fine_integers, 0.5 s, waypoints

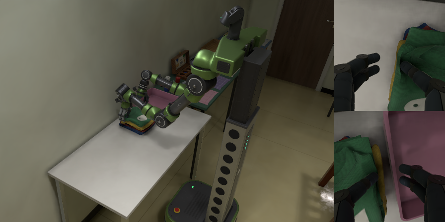R 631 -91 102, 1 -19 -98, -6 -98 19, 35, tips 0 -28 146, 12 24 147, -12 24 147. L 631 131 103, 1 19 -98, 8 -98 -19, 35, tips 0 28 146, 12 -24 146, -12 -24 146. Base. Camera -409 1514 1328, 39 -74 -55, -86 -51 8
63104,-9057,10245,29529,-903,248,3499,0,-2773,14579,1151,2434,14654,-1152,2437,14650,63121,13099,10328,-29510,-1159,-304,3499,0,2804,14555,1152,-2423,14635,-1151,-2387,14617,0,0,0

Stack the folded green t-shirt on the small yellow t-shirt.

62851,-10428,12342,29893,-1211,391,1999,0,-1731,14372,1152,2407,14646,-1152,2477,14690,62918,14533,12424,-29870,-1478,-553,1999,0,1759,14351,1152,-2475,14615,-1152,-2451,14599,-1,3,-2
